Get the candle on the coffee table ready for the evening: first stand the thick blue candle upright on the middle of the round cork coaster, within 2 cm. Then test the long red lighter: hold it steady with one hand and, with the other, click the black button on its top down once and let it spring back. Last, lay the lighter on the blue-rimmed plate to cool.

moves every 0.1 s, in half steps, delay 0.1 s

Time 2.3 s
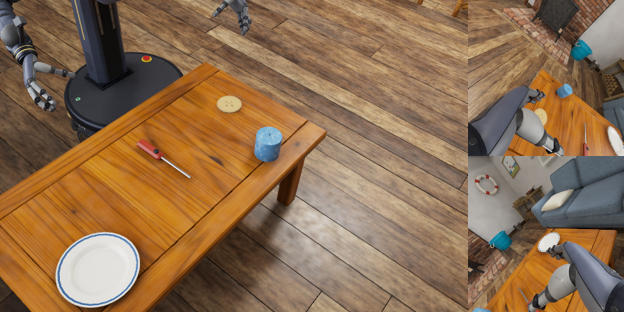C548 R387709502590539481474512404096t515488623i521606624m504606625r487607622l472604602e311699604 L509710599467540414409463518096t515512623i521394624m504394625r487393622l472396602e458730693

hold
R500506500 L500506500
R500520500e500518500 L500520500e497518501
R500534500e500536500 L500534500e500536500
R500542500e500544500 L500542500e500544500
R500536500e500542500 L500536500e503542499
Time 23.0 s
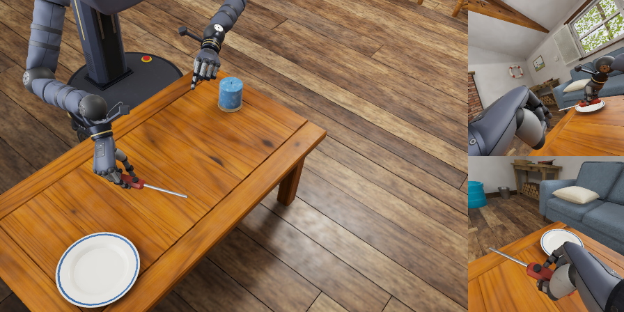C548 R436747444552585489476502403015t514526624i515566625m506545563r490543556l478542551e361724528 L481718520473564428489572569000t521456580i518452625m506457575r490460566l477461560e517705647

R446518407499532502500
R447518408499532502500
R449522409499532502500
R450526412499532502500
R457534423500528500500
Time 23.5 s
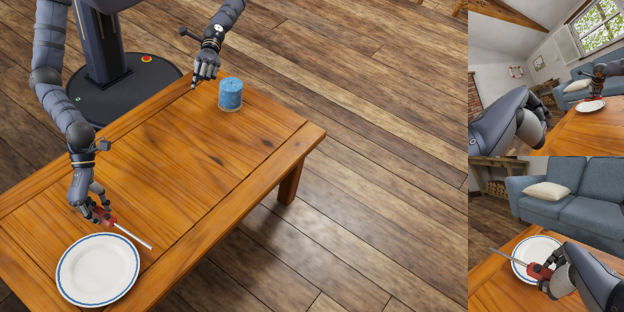C548 R420753418546585475449502414015t514526624i515566625m506545563r490543556l478542551e371718520 L481718520473564428489572569000t521456580i518452625m506457575r490460566l477461560e517705647

R463542436500524500500
R477544456499518502500
R488536474499512502500
R494520490
hold
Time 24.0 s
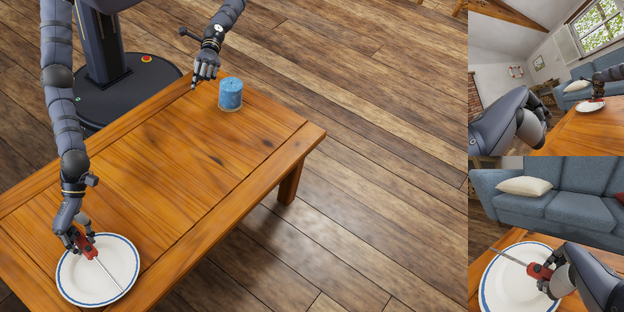C548 R413763405541586468435502424015t515526624i515566625m506545563r490543556l478542551e381711514 L481718520473564428489572569000t521456580i518452625m506457575r490460566l477461560e517705647

hold
hold
hold
R503510502499500502500
R503518502
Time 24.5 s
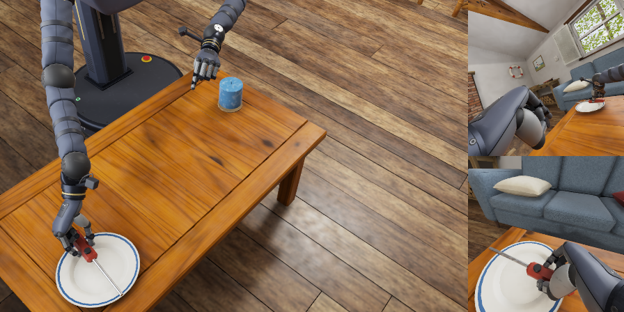C548 R413764405540586467435501424015t515526624i515566625m506545563r490543556l478542551e382711514 L481718520473564428489572569000t521456580i518452625m506457575r490460566l477461560e517705647

R502518501499500502500t507538484
R500514500
hold
hold
R500498500
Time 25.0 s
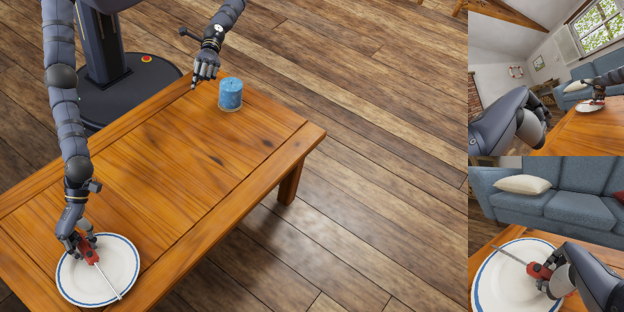C548 R413768405539586467435501424015t517526624i515566625m506545563r490543556l478542551e383711514 L481718520473564428489572569000t521456580i518452625m506457575r490460566l477461560e517705647

hold
Rt502529489i505471488
R500500500t501510498i502489498
R500502500t500499500i499501500
Rt501498500i496502500
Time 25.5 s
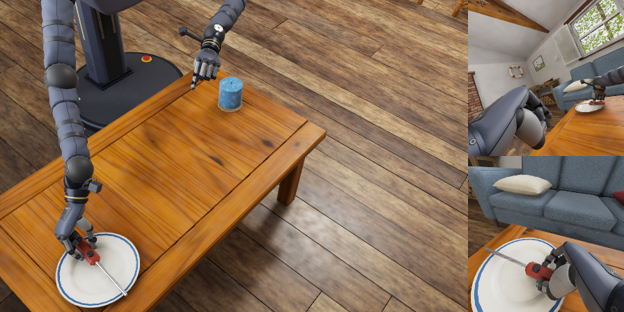C548 R413768405539586467435501424017t516525624i516568626m506545563r490543556l478542551e383711514 L481718520473564428489572569000t521456580i518452625m506457575r490460566l477461560e517705647

Rt501497499i499503499
Rt501496500i500503500
R499494502t500489500i500511500m500499505r500498504l501498503
R496472502t499483500i500519500m500498507l500499503
R490446506t499478500i500524500m500499509r500498507l500499504
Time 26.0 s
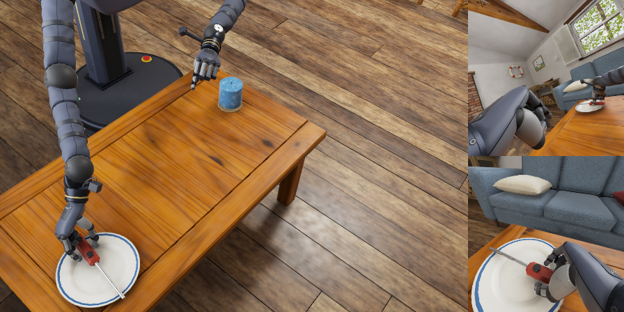C548 R413766405539586467435501424033t516513624i515580626m506543567r490542559l478541553e382712515 L481718520473564428489572569000t521456580i518452625m506457575r490460566l477461560e517705647

R481426517t499478500i500525498m500500506r500500504l500499502e446516510
R471420525t499481499i500517498m500501504r500500504l501498504e435516512
R462424533r500500502
R454434538r500500502l501499503
R458446536m500500501r500500502
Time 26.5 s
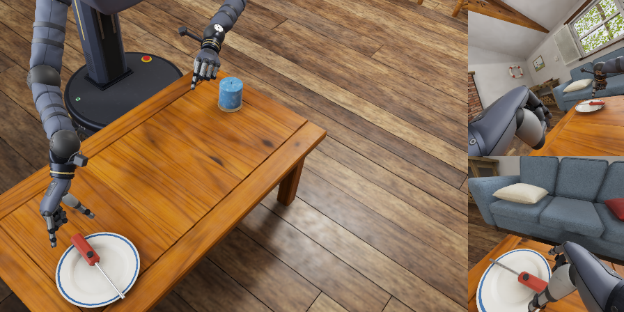C548 R404746412539586466435500424072t515488623i515605624m506544574r490541564l479539558e365716519 L481718520473564428489572569000t521456580i518452625m506457575r490460566l477461560e517705647

R468460527
R482478515r500499501l500500501
hold
hold
hold
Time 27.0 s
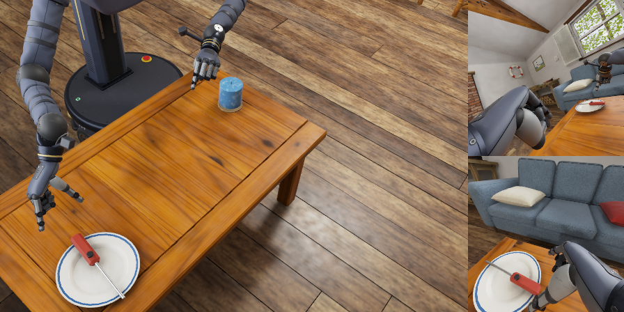C548 R400740416539586467435501424072t515487623i515605624m506544574r490540566l479539560e359717521 L481718520473564428489572569000t521456580i518452625m506457575r490460566l477461560e517705647

hold
hold
hold
hold
hold
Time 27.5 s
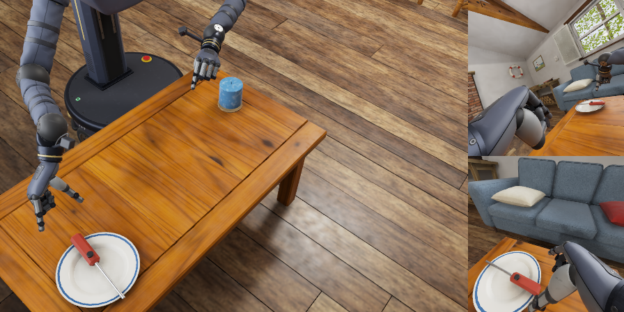C548 R400740416539586467435501424072t515487623i515605624m506544574r490540566l479539560e359717521 L481718520473564428489572569000t521456580i518452625m506457575r490460566l477461560e517705647

hold
hold
hold
hold
hold
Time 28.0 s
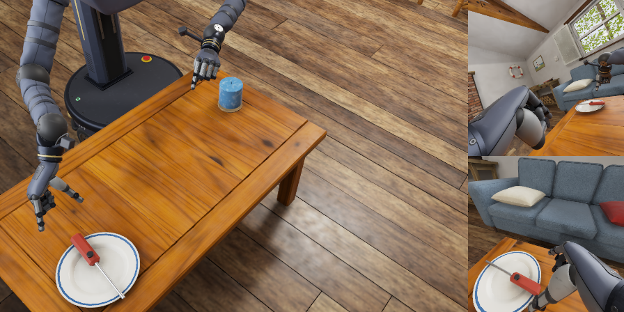C548 R400740416539586467435501424072t515487623i515605624m506544574r490540566l479539560e359717521 L481718520473564428489572569000t521456580i518452625m506457575r490460566l477461560e517705647

done
